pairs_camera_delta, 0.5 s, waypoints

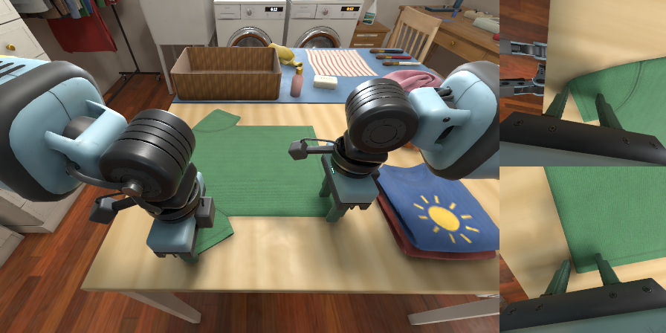R 160 76 406, 0 67 75, 0 -75 67, 47. L -97 129 357, 0 67 74, 1 -74 67, 50. Base. Camera 1173, 0 -67 -75

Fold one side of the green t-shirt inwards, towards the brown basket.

R: position x=+0 y=+5 z=+7 rotation rx=+0.1 ry=+0.0 rz=+0.0 | L: position x=+0 y=+6 z=+6 | base forward=+0 left=+0 turn_left=+0.0
